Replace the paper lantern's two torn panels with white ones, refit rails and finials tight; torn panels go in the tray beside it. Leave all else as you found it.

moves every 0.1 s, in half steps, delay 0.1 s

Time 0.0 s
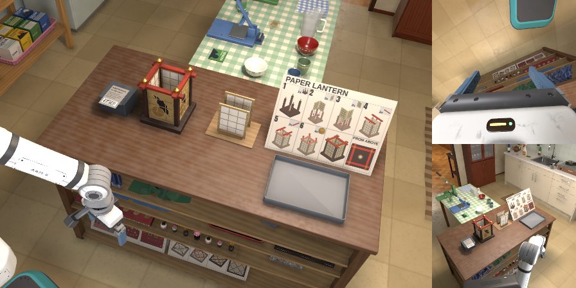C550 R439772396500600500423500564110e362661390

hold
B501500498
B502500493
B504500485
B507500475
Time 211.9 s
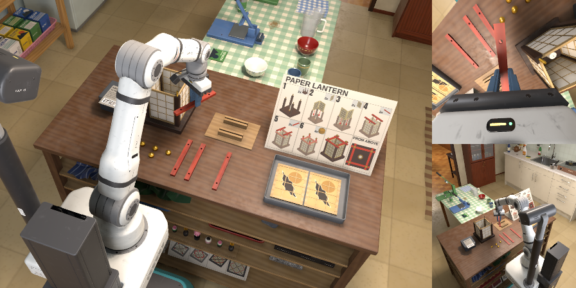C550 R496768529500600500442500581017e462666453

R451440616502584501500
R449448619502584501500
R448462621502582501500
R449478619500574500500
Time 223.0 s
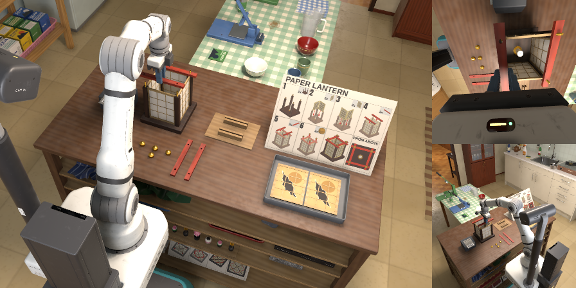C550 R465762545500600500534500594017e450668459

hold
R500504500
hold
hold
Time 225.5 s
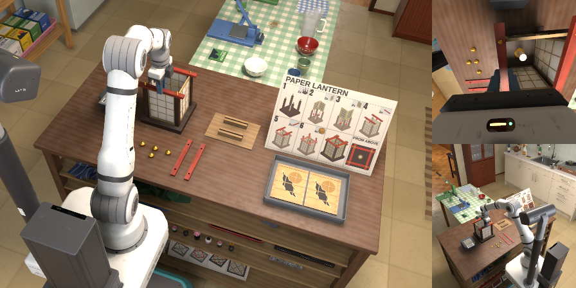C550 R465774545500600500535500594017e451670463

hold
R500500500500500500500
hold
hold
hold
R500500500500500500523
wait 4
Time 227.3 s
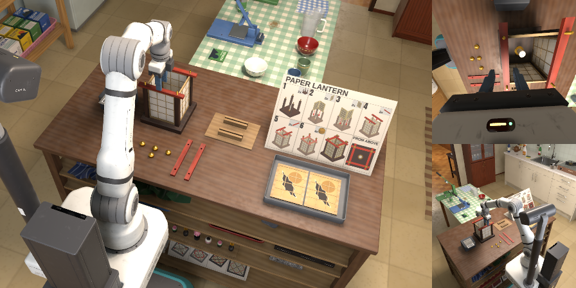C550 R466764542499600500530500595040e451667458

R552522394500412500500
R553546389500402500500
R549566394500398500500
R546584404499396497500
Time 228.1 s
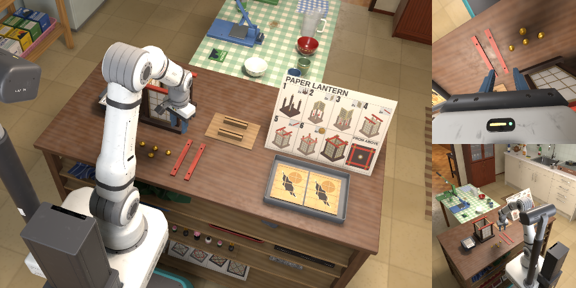C550 R484787506499600500418499557040e457662444

R505588489501472498500
R500562496
R498538499
R500520500
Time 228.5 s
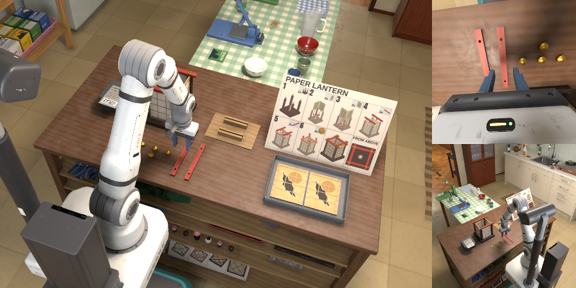C550 R486805502499600500406499534040e464668455

hold
hold
hold
R502518501
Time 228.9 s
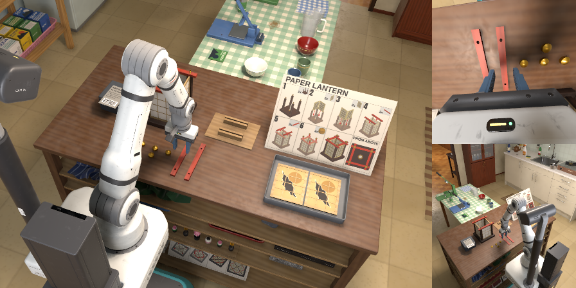C550 R486808502500600500406500535040e465669457

R503538502
R504552500
R503552499
R500540500500500500500
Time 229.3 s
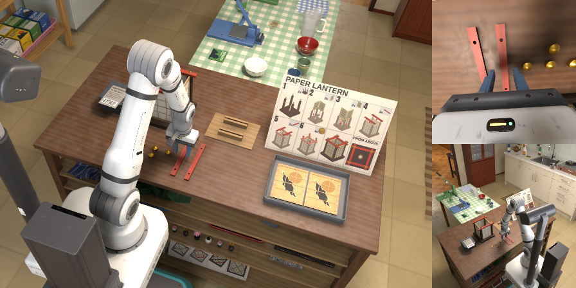C550 R486816502500600500406500535040e467673462

R500526500
hold
hold
R500500500
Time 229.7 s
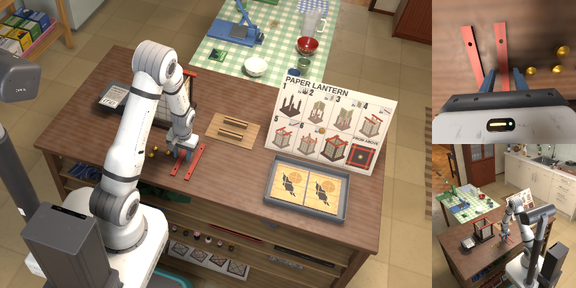C550 R486820502500600500406500535040e469676467

R500500500500500500460
hold
hold
hold
hold
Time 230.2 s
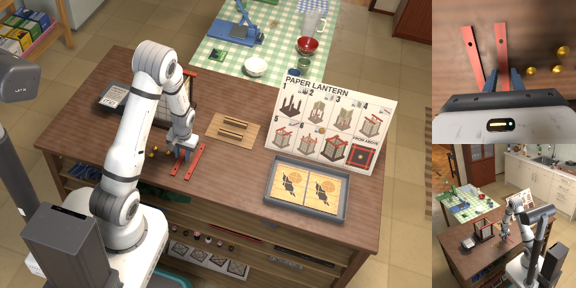C550 R486820502500600500406500535025e469676467

hold
hold
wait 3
R500482500
R500460500
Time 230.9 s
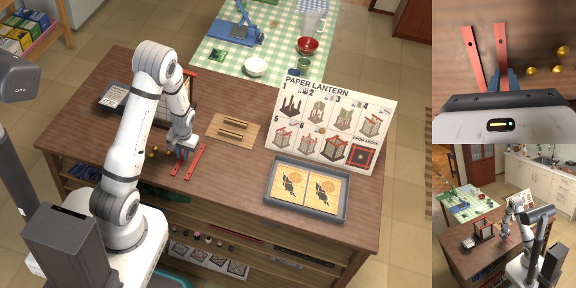C550 R486820502500600500406500535017e469676467

R498430499
R497408501
R497386505
R497372508
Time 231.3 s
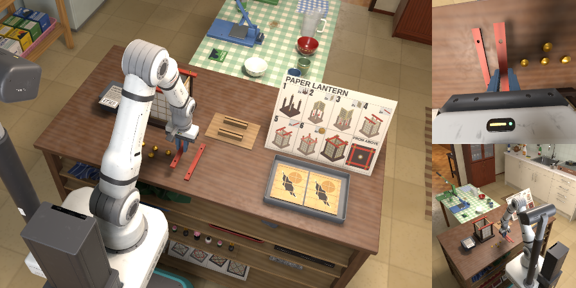C550 R486805503500600500406500535017e465669457

R494368513
R491368518
R487370525
R484370533
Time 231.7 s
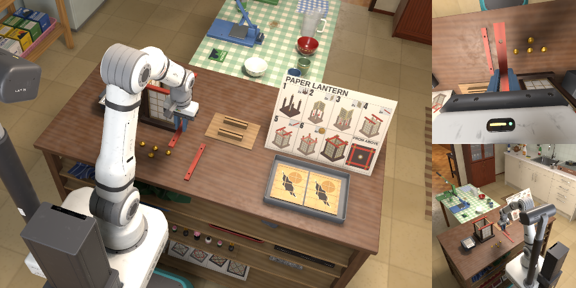C550 R485778505500600500406500535017e456661441

R480376544
R474382557
R466392570
R459404585
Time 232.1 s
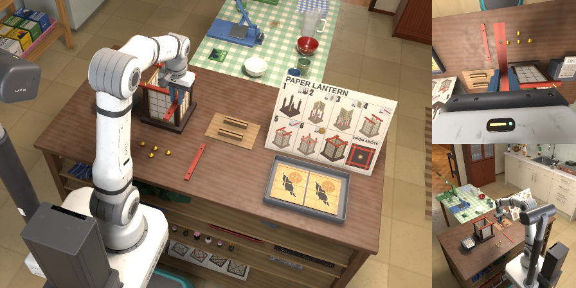C550 R480753515500600500406500535017e451658433

R451430601
R445456614
R443486622
R443510622
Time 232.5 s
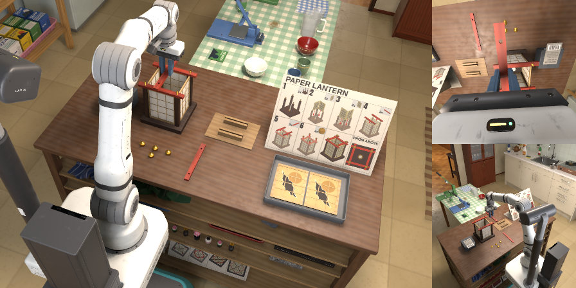C550 R470740535500600500406500535017e450661443

R443538618
R446558610
R454576596
R464582577
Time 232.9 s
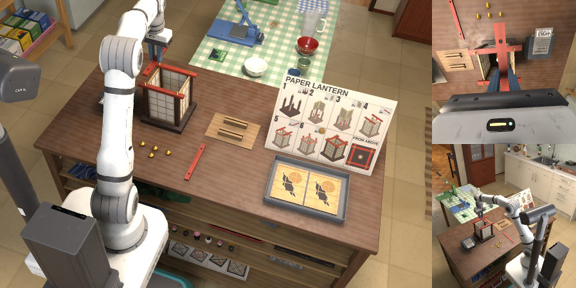C550 R459748557500600499406500535017e449670463

R479578546
R490566520
R497546505
R499526502
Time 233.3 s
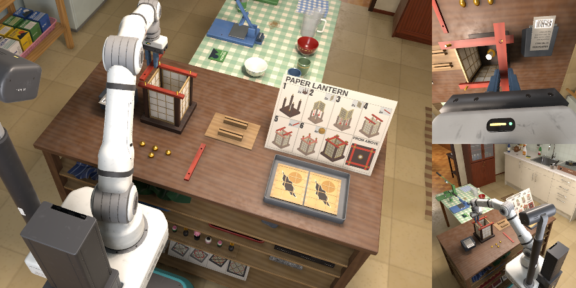C550 R455762566500600500406500535017e448679475

R500512500
hold
R500500500
hold
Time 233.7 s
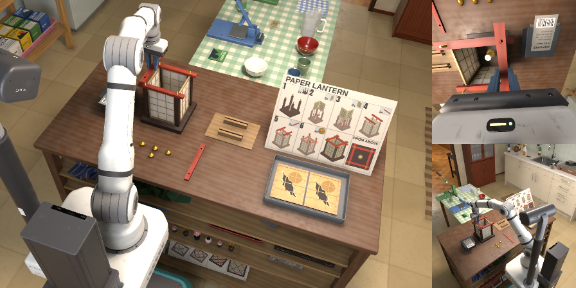C550 R455765566500600500406500535017e448679476

hold
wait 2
R500504500
R499508502
R499512502
